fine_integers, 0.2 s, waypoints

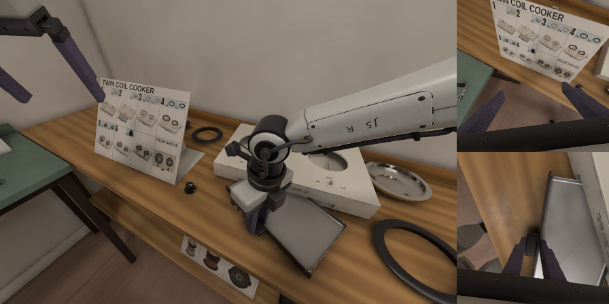R 391 2 27, 3 -1 -100, 76 -65 3, 31. L 407 424 315, 33 17 -93, 35 -94 -4, 128. Base. Head 13 37. Camera 155 20 427, 77 18 -61, 23 -97 0
39146,199,2661,28325,13089,356,3057,40733,42419,31499,-29372,-5210,-5554,12800,0,0,0,2287,6516

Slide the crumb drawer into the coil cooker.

37074,504,2760,27448,15106,206,0,40712,42398,31517,-29371,-5207,-5560,12800,13,-24,-5,2287,6515
